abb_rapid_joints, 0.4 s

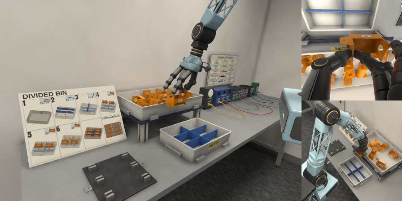R joints 7 17 -6 131 24 22 -105, 576 -77 272, 22 8 -97, 31 94 15, 0, tips 0 -10 176, 30 96 175, 0 10 178, -30 98 175. Torso joints 603. Camera 232 717 454, 54 -79 -28, -82 -58 4
MoveAbsJ [6.5,16.8,-6.4,131.3,24.3,22.2,-105.0], vmax, fine, tool0;
g_MoveTo 0.0;
Set_thumb [0.0,-10.4,175.6];
Set_index [30.3,96.4,175.4];
Set_middle [0.0,9.8,177.7];
Set_ring [-30.3,97.9,175.4];
Set_torso [602.5];

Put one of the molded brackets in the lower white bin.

MoveAbsJ [14.9,25.7,5.7,135.3,33.9,9.2,-116.3], vmax, fine, tool0;
Set_thumb [0.0,3.0,169.5];
Set_index [30.3,94.9,175.9];
Set_middle [0.0,-10.3,167.7];
Set_ring [-30.3,97.5,175.6];
